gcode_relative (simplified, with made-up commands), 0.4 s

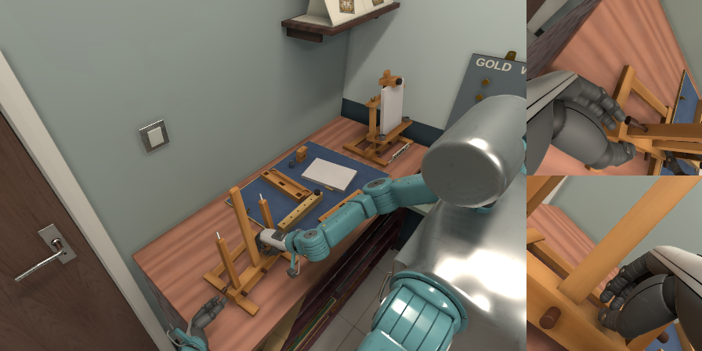R 523 125 868, 38 5 -92, 91 11 39, 5, tips 16 38 122, 24 58 125, 6 58 125. L 477 342 895, 11 -99 -2, -64 -9 76, 28, tips 15 -25 125, 24 -68 126, 6 -69 126. Base. Camera 59 535 1696, 56 -53 -64, -71 -70 -6

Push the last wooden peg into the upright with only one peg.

T1 G91 G1 X0.0 Y0.0 Z0.0 A0.0 B0.0 C0.0 S32.7
T1 M100 (thumb) -0.3 2.2 0.3
T2 G91 G1 X4.1 Y-9.0 Z-7.0 A0.0 B0.0 C0.0 S27.8
